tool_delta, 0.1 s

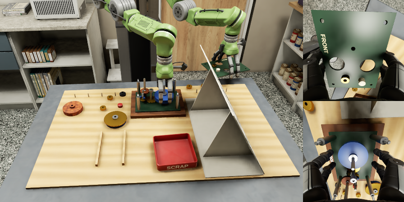R 44 623 861, 0 100 0, 5 0 -100, 98, tips 19 -57 146, 18 57 147, -18 57 147, -18 -57 147. L 354 633 1069, 0 100 0, 38 0 -93, 126, tips 18 74 145, 18 -76 144, -18 -76 144, -18 73 145. Base. Camera 698, -1 61 79, 100 2 0

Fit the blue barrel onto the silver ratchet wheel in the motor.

R500500462500500500499t500500500i500500500m500500500r500500500 L500500497500500500493t500446503i501565502m501569501r501443503 B500500500
